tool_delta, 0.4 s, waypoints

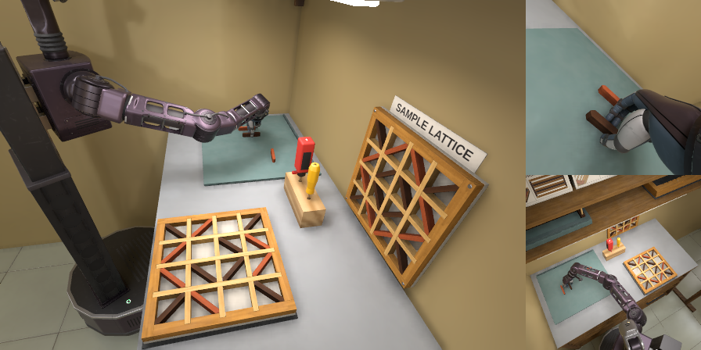R -23 584 1067, 0 100 0, -19 0 98, 20, tips 13 23 105, 20 55 105, 6 55 105, -8 34 56, -18 33 50. Base. Camera 614, 3 61 79, 100 -5 0

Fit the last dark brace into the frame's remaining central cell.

R500501505500500501499t500500500i500501500m500500500r500500499l500500500 B500500500
